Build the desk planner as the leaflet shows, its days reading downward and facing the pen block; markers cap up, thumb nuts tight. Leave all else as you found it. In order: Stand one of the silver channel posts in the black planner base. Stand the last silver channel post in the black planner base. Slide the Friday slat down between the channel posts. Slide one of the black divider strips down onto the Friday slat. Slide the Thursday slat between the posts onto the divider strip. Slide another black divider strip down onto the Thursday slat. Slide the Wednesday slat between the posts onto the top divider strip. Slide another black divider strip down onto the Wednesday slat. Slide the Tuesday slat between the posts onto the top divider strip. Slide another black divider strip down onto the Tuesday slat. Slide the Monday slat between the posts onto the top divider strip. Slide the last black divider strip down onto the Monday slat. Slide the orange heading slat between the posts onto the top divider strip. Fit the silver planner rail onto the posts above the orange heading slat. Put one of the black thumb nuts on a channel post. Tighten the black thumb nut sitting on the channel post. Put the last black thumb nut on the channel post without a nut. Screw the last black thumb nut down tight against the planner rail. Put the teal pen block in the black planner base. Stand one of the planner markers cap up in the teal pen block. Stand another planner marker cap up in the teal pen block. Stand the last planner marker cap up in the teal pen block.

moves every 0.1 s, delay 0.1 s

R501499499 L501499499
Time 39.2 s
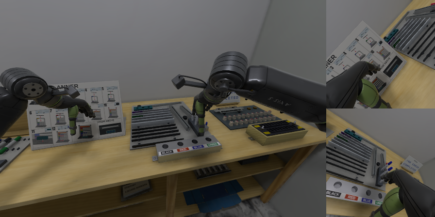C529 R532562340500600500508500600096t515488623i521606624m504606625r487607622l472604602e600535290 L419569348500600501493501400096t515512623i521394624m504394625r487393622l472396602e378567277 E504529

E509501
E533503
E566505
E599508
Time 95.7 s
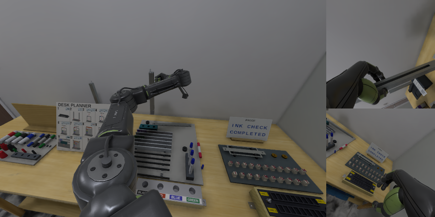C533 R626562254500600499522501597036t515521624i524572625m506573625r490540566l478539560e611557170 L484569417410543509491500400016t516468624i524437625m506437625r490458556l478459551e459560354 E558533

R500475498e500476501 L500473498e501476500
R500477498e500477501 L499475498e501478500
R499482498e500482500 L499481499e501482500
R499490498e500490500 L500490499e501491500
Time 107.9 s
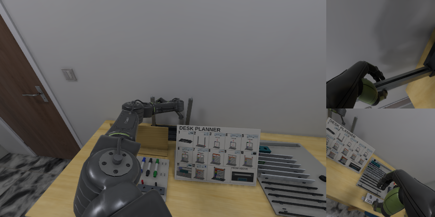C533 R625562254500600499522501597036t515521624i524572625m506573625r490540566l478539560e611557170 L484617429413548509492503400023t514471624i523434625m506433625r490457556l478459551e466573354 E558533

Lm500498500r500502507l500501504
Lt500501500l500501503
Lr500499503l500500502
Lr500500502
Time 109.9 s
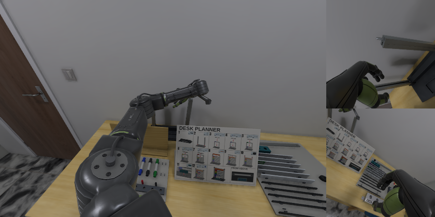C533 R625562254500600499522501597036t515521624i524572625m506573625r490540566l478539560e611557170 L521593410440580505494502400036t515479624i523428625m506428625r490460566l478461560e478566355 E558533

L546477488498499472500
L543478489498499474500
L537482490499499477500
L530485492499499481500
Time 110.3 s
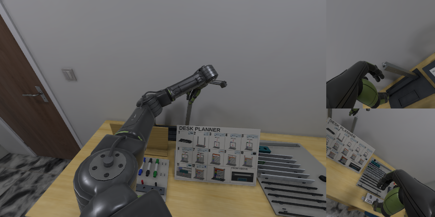C533 R625563254500600500522500597036t515521624i524572625m506573625r490540566l478539560e611557169 L543584406477597502497501400036t515479624i523428625m506428625r490460566l478461560e485565355 E558533

L521489494499500487500
L513493496500500491500
L507496497
hold
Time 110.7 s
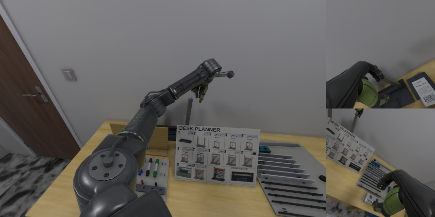C533 R625563254500600500522501597036t515521624i524572625m506573625r490540566l478539560e611557169 L554580403499600500498500400036t515479624i523428625m506428625r490460566l478461560e488565354 E558533

L499499499500500500500
hold
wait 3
L498499499
hold
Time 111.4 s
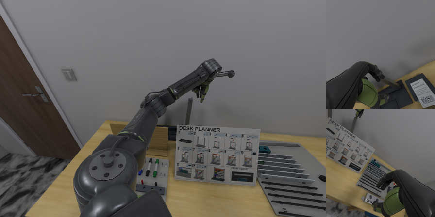C533 R625563254500600500522501597036t515521624i524572625m506573625r490540566l478539560e611557169 L555580403500600500498500400036t515479624i523428625m506428625r490460566l478461560e489565354 E558533

hold
hold
B502498500
B506494500
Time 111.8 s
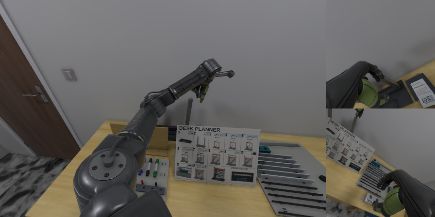C533 R625563254500600500522501597036t515521624i524572625m506573625r490540566l478539560e611557169 L554580403500600500498500400036t515479624i523428625m506428625r490460566l478461560e488565354 E558533

B513488500
B520481500
B527475500
B533469501
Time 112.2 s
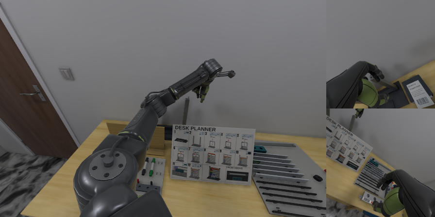C533 R626562254500600499522501597036t515521624i524572625m506573625r490540566l478539560e611557169 L556580403500600500498500400036t515479624i523428625m506428625r490460566l478461560e489565354 E558533

B538465501
B542461500
B545458500
B547455501
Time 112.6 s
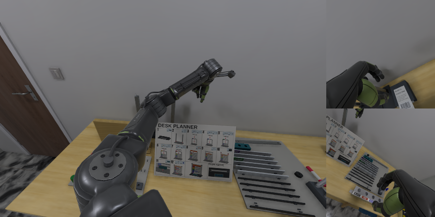C533 R626563254500600499522501597036t515521624i524572625m506573625r490540566l478539560e608557170 L555580403500600500498500400036t515479624i523428625m506428625r490460566l478461560e486565354 E558533

B549453501
B550453500
B550454500
B548455500
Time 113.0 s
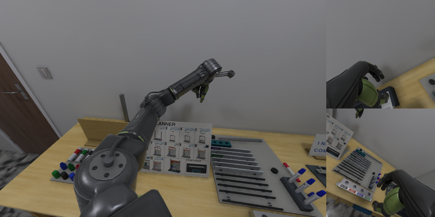C533 R625563254500600500522500597036t515521624i524572625m506573625r490540566l478539560e607557170 L555580403500600501498501400036t515479624i523428625m506428625r490460566l478461560e485565355 E558533

B546456500
B542460501
B538464501
B533469500
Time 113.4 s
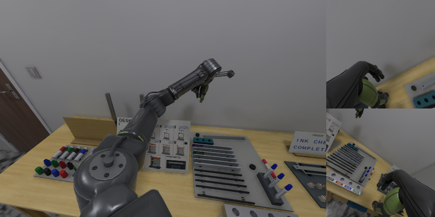C533 R625563254500600500522500597036t515521624i524572625m506573625r490540566l478539560e607557170 L554580403500600501498501400036t515479624i523428625m506428625r490460566l478461560e484565355 E558533

B528474500
B522480500
B515486500
B508492500
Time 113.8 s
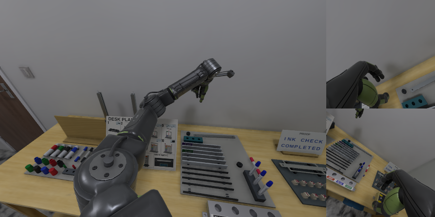C533 R624563254499600500522500597036t515521624i524572625m506573625r490540566l478539560e608557170 L554579403500600501498501400036t515479624i523428625m506428625r490460566l478461560e485565355 E558533

hold
hold
hold
hold
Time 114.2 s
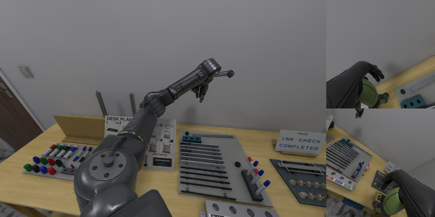C533 R625562253500600500522500597036t515521624i524572625m506573625r490540566l478539560e611557169 L554579403500600501498501400036t515479624i523428625m506428625r490460566l478461560e488565354 E558533

hold
hold
hold
hold
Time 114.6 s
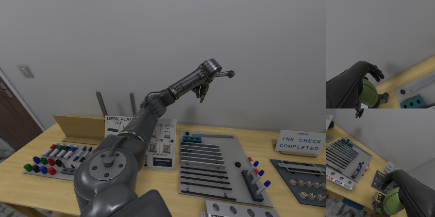C533 R625563254500600499522501597036t515521624i524572625m506573625r490540566l478539560e611557169 L555580403500600500498500400036t515479624i523428625m506428625r490460566l478461560e488565354 E558533

hold
hold
E493504
E471514
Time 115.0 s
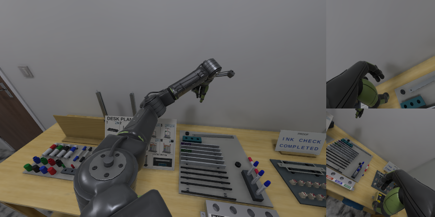C533 R625562254500600500522500598036t515521624i524572625m506573625r490540566l478539560e611557170 L554580403500600501498501400036t515479624i523428625m506428625r490460566l478461560e488565354 E558533

E440529
E414541
E404546
E416540
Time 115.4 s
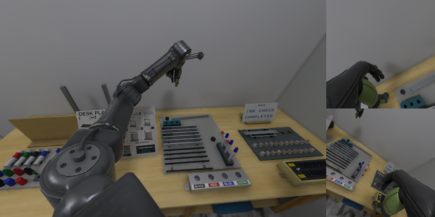C540 R614560286500600499497501600036t515521624i524572625m506573625r490540566l478539560e622554201 L508577412500600500523500403036t515479624i523428625m506428625r490460566l478461560e456562348 E543540

E446526
hold
hold
hold
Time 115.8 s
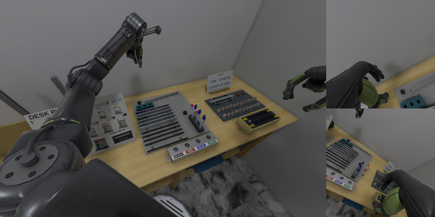C547 R598558312500600499473501596036t515521624i524572625m506573625r490540566l478539560e625552232 L465575410500600500546501411036t515479624i523428625m506428625r490460566l478461560e430560336 E530547

hold
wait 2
L503506497t500494500i500506500m500505500
L508516496500501500500t500488500i500512500m500511500
L513529495500502500500t500491500i501509500m500508500
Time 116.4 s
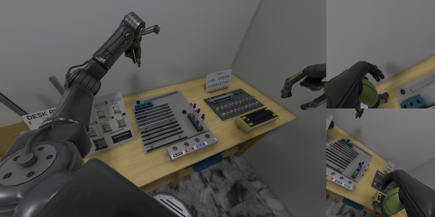C547 R597557313500600500473500596036t515521624i524572625m506573625r490540566l478539560e625552232 L464576410500600500546500411034t515478624i523429625m506429625r490460566l478461560e429561335 E529547

L517539494500502500500t501493498i500503499m500503499r500500499l500500499
L520548492500502500500t500497500i500503500m500504500r500499500l501500500
L522553492500503500500t500494498i499504499m500504499r500500499
L523555492500503500500t501486496i499509498m500508498r500500497l500500498
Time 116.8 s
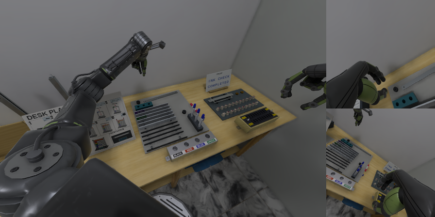C547 R597557313500600499473501596036t515521624i524572625m506573625r490540566l478539560e625552232 L471593408500600500544500410015t516467624i524438625m506437625r490460566l479461559e429569334 E529547

L523555491500503500500t500499500i500501500m500501500r500501500l500501500e508522496
L523555491500503500500t501493498i500503499m500503499r500500499l500500499e509521495
L523554491500503499500t499504502i500498501m500500501r500500502l500500501e513522495
L520549492t499506502i501497501m500498501l500500501e514521495
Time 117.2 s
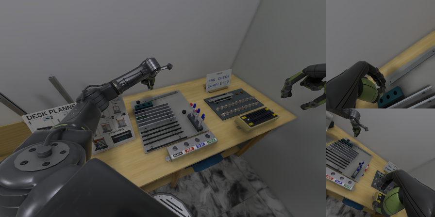C547 R597557313500600499473501596036t515521624i524572625m506573625r490540566l478539560e625552232 L481617405499600500539500408003t516460622i523443624m506442624r490460565l479461559e432579332 E529547

L517543493501502500500e514518496
L514532495501502500500
L509520496
L504510497
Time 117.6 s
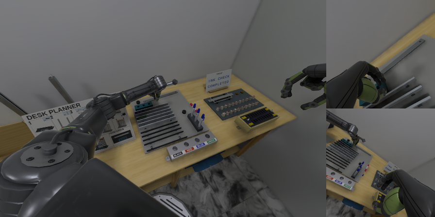C547 R597557313500600499473501596036t515521624i524572625m506573625r490540566l478539560e625552232 L489637402500600500537500407010t515466624i524440625m506441625r490460566l479461560e438587330 E529547

hold
hold
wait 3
L499498500
hold
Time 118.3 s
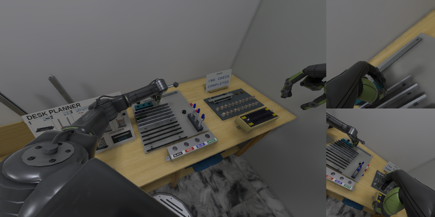C547 R597557313500600500473500596036t515521624i524572625m506573625r490540566l478539560e625552232 L490640402500600500536500407011t515466624i524440625m506440625r490460566l479461560e439588329 E529547

hold
hold
L499507499500501500500
L499516499
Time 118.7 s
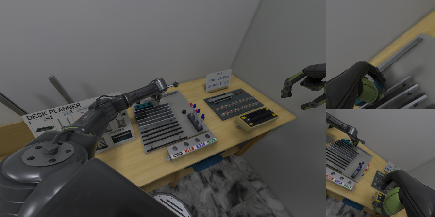C547 R597557313500600500473500596036t515521624i524572625m506573625r490540566l478539560e625552232 L490640402500600500536500407011t515466624i524440625m506440625r490460566l479461560e439588330 E529547

L499521499
L499520499500500499500
L499517498
L499512498
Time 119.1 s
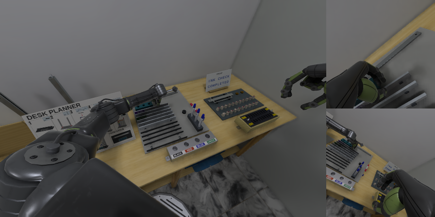C547 R597557313500600500473500596036t515521624i524572625m506573625r490540566l478539560e625552232 L490649402501600500536500407011t515466624i524440625m506440625r490460566l479461560e440591328 E529547

L500505499500500500500
hold
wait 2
Lt500495500i500505500m500504500
hold
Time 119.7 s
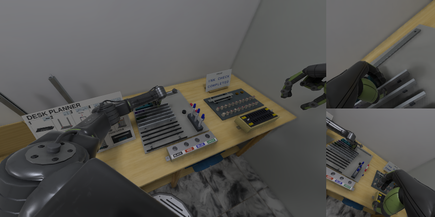C547 R597557313500600500473500596036t515521624i524572625m506573625r490540566l478539560e625552232 L490651402501600500536499407011t515466624i524440625m506440625r490460566l479461560e441592328 E529547

Lt500495500i500505500m500504500
Lt500496500i500505500m500505500
Lt500501500i499500500
Lt501489496i498505498m500504498
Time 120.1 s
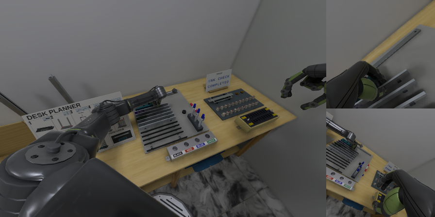C547 R597557313500600500473500596036t515521624i524572625m506573625r490540566l478539560e625552232 L490651402501600500536499407003t515462625i524445626m506445625r490460566l479461560e441592328 E529547

Lt504468484i496514493m499512492r500499498l500499498
Lt508453469i495524488m498521486r500500497l501500497
Lt509451464i494526485m497524484r500500497l501499497
Lt509452465i494527485m497524484r500500497l501499497
